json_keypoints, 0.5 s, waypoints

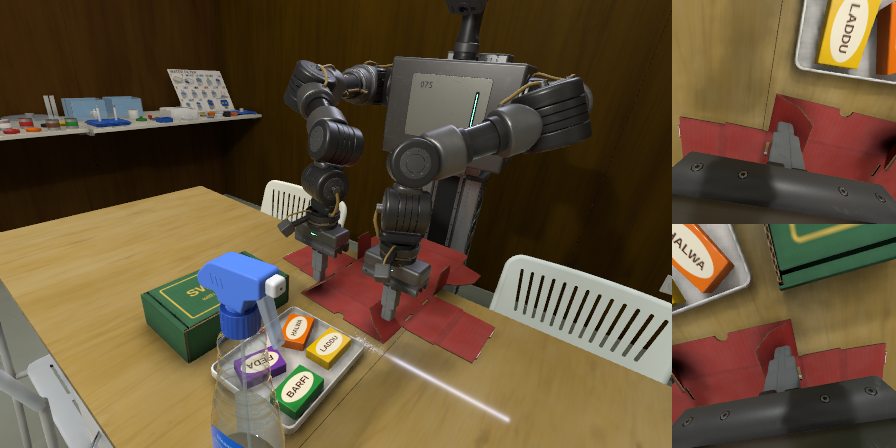R 599 -55 41, 0 0 -100, -9 -100 0, 0. L 615 122 40, 0 0 -100, -8 -100 0, 0. Base. Camera 1119 316 457, -76 -50 -42, -57 82 7
{"right": {"points": [599.5, -54.8, 160.7, 600.3, -45.2, 40.6, 598.5, -65.1, 40.7]}, "left": {"points": [614.7, 121.6, 159.7, 614.0, 111.8, 39.7, 615.7, 131.7, 39.7]}, "base": [0.0, 0.0, 0.000]}

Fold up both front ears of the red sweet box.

{"right": {"points": [600.8, -46.4, 144.8, 601.8, -36.6, 24.8, 600.0, -56.7, 24.9]}, "left": {"points": [614.0, 112.6, 144.7, 613.3, 102.0, 24.7, 615.0, 123.1, 24.7]}, "base": [0.2, 0.0, 0.000]}
